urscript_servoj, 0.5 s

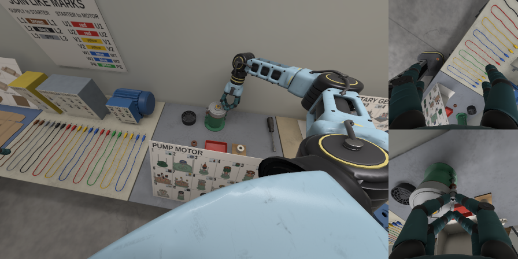R joints 65 65 -75 77 -86 86 -26, 470 -396 161, -14 19 -97, -81 -58 0, 4, tips 18 -11 130, 19 10 131, -19 5 130, -19 -6 130. L joints 136 83 -123 113 -80 100 29, 399 383 354, 0 0 -100, 100 0 0, 112, tips 19 66 131, 19 -66 131, -19 -66 131, -19 66 131. Torso joints 848. Base. Head -26 57. Camera 117 -30 684, 48 -24 -84, -43 -90 0
servoj([1.1351, 1.1360, -1.3141, 1.3519, -1.4952, 1.4959, -0.4473]) # right
rq_move(246) # right
set_thumb([0.018, -0.011, 0.130]) # right
set_index([0.019, 0.010, 0.131]) # right
set_middle([-0.019, 0.005, 0.130]) # right
set_ring([-0.019, -0.006, 0.130]) # right
servoj([2.3784, 1.4400, -2.1463, 1.9668, -1.3944, 1.7439, 0.5133]) # left
rq_move(0) # left
set_thumb([0.019, 0.066, 0.131]) # left
set_index([0.019, -0.066, 0.131]) # left
set_middle([-0.019, -0.066, 0.131]) # left
set_ring([-0.019, 0.066, 0.131]) # left
set_torso([0.848])
set_base([0.000, 0.000, 0.0000])
set_head([-0.4496, 0.9997])

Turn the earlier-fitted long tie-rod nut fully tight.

servoj([1.1315, 1.1378, -1.3121, 1.3528, -1.4920, 1.4883, -0.4148]) # right
rq_move(255) # right
set_thumb([0.018, 0.000, 0.126]) # right
set_index([0.019, -0.007, 0.122]) # right
set_middle([-0.019, -0.010, 0.122]) # right
set_ring([-0.019, 0.009, 0.122]) # right
set_base([0.000, 0.000, -0.0001])
set_head([-0.4473, 0.9997])
